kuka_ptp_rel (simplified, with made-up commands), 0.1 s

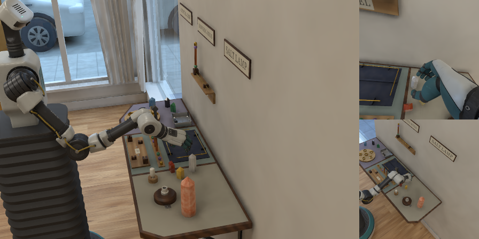R joints 30 11 87 21 -68 25, 630 -248 148, 20 43 -88, 95 -29 8, 42, tips 15 18 125, 21 75 125, 4 75 125, -13 76 122, -28 78 109. Torso joints 445. Base. Camera 330 -1784 1049, 17 88 -44, 98 -21 -4

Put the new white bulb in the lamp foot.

PTP_REL {A1 -0.98, A2 2.06, A3 1.93, A4 4.60, A5 -2.02, A6 -6.11}
